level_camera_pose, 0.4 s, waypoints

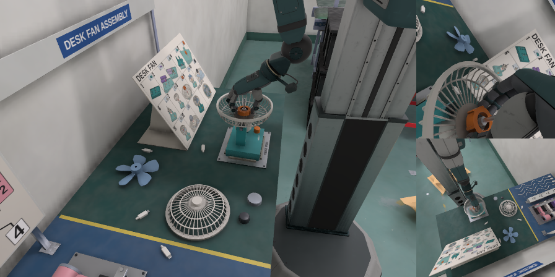R 96 454 698, -3 99 16, -99 -5 9, 36, tips 14 21 124, 21 72 126, 4 72 125. Base. Camera 608, -2 63 78, 100 4 0
R524613424497599516401495509036t500500500i500500500m500500500 B500500500

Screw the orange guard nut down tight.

R524613425473594482425490565020t502513497i499491498m500494498
